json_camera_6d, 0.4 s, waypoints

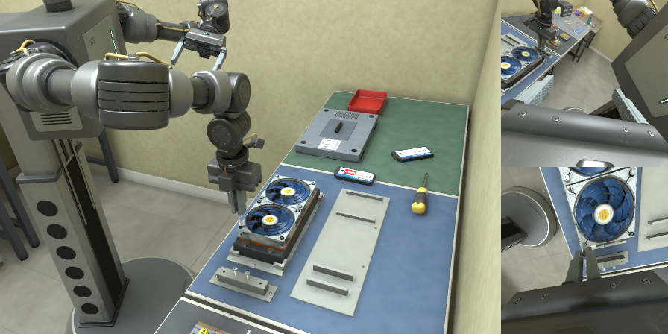R -27 94 960, 7 84 54, 90 18 -40, 8. L -157 -287 1174, -27 81 -52, -96 -27 9, 110. Base. Camera 717, -7 -84 -54
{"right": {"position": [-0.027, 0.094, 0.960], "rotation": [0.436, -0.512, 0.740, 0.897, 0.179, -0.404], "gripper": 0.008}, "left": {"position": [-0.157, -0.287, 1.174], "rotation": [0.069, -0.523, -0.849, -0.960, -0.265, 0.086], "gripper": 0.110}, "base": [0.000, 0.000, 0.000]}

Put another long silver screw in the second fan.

{"right": {"position": [-0.026, 0.102, 0.965], "rotation": [0.437, -0.505, 0.744, 0.896, 0.171, -0.409], "gripper": 0.000}, "left": {"position": [-0.157, -0.287, 1.173], "rotation": [0.068, -0.523, -0.849, -0.960, -0.265, 0.086], "gripper": 0.110}, "base": [0.000, 0.000, 0.000]}
